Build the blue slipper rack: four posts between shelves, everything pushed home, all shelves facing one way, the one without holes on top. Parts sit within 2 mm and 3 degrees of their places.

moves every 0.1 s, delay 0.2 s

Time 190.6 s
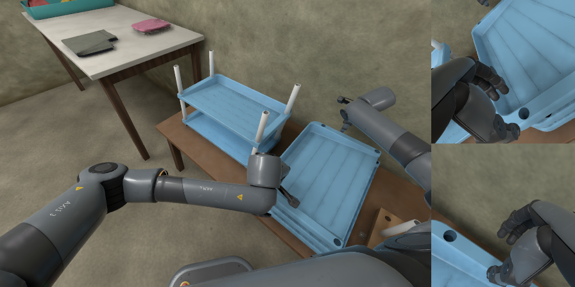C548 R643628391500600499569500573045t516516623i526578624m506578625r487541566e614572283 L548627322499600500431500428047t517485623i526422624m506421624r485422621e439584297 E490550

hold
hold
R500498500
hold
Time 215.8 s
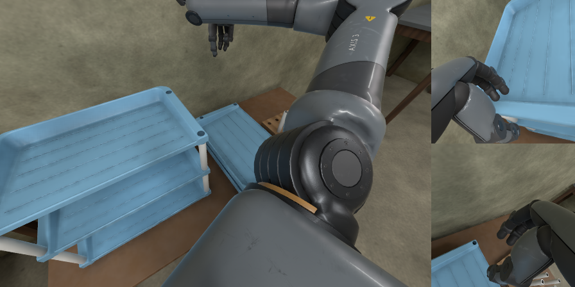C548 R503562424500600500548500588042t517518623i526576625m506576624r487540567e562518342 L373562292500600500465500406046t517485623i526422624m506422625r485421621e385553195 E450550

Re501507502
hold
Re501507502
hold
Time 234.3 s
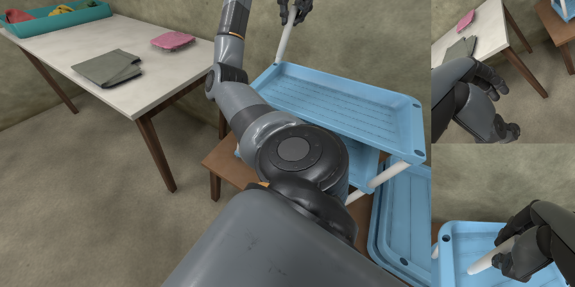C548 R555535408501600500597500526011t517533622i525560624m506562624r486543556e506556353 L373562292500600500465500407046t517485623i526422624m506422625r485421621e385553194 E450550

R499500500
hold
hold
hold
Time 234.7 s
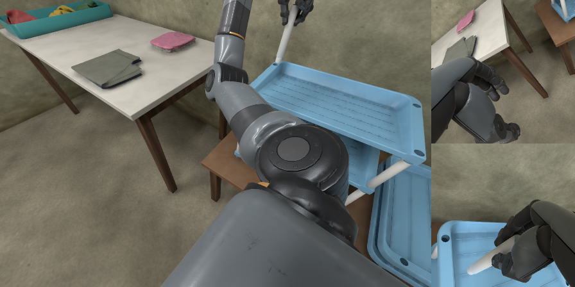C548 R555535408500600500597500526011t517533622i525560624m506562624r486543556e506556353 L374562292500600500465500406046t517485623i526422624m506422625r485421621e385553194 E450550

hold
hold
R506498512500496500500e496489500
R512497525500491500500e494476501
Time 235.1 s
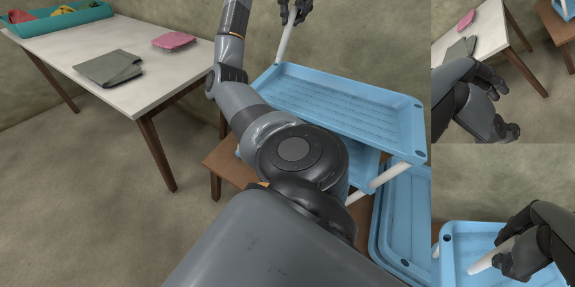C548 R555535408500600500597500526011t517533622i525560624m506562624r486543556e506556353 L374562292500600500465500406046t517485623i526422624m506422625r485421621e385553195 E450550

R516496535500487500500e502471503
R519498541500485500500e513473505 Le500500500
R520505541501485500500
R517513535501487500500t509545473
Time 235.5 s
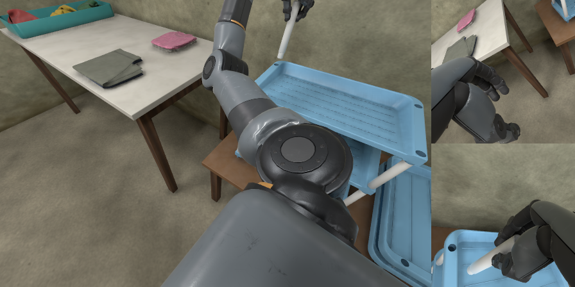C548 R560534419500600499592500539011t517533622i525560624m506562624r486543556e508545354 L374562292500600500465500406046t517485623i526422624m506422625r485421621e385553195 E450550

R510521521501492500500
R504526508
R500518502
hold
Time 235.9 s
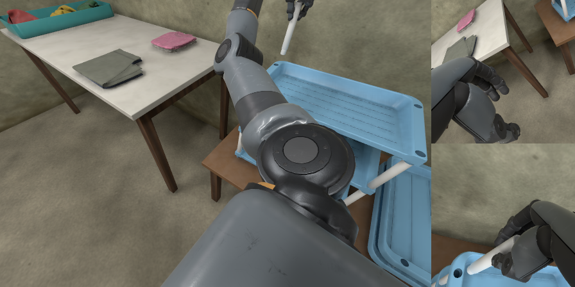C548 R566541431499600499585501553011t517533622i525560624m506562624r486543556e512546355 L373562292500600500465500406046t517485623i526422624m506422625r485421621e385553194 E450550

R500500499
hold
R499500500
R494503500501500499500
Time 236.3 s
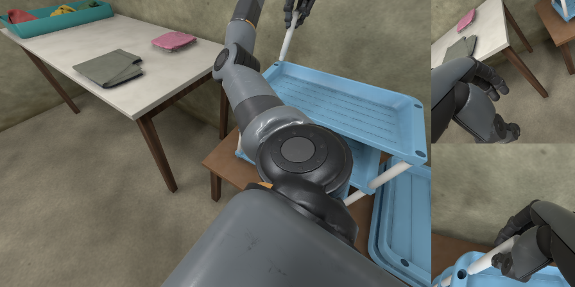C548 R566544431500600500585500553011t517533622i525560624m506562624r486543556e511547355 L373562292500600500465500406046t517485623i526422624m506422625r485421621e385553195 E450550

R489506500501500498500
R489507500
R492507500501500499500
R497507499
